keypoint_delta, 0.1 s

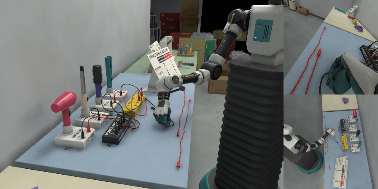R 134 576 1101, 24 96 -11, -43 1 -90, 0, tips 18 40 107, 19 52 109, 7 45 62, -10 43 56, -22 41 50. Base. Camera 1379, 0 34 94, 100 0 0

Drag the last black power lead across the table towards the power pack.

R492503471499500503494500496t501512492i502486489m500500500r500500500l500500500 B500500500
